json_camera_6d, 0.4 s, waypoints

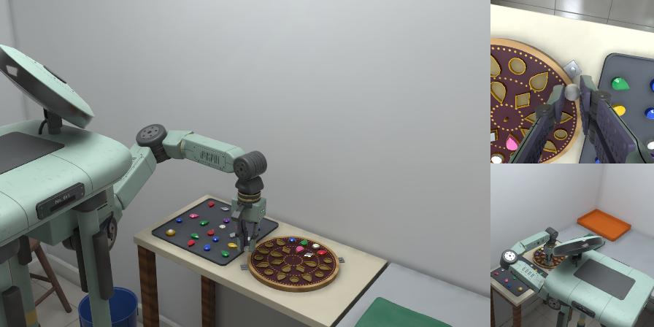R 7 230 1558, -3 91 40, -88 -21 42, 18. Base. Camera 913, 2 -91 -41
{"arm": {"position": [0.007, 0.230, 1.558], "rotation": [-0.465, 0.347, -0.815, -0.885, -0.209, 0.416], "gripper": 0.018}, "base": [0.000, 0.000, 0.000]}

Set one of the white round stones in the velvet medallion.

{"arm": {"position": [0.064, 0.264, 1.512], "rotation": [-0.498, 0.345, -0.796, -0.867, -0.209, 0.452], "gripper": 0.015}, "base": [0.000, 0.000, 0.000]}
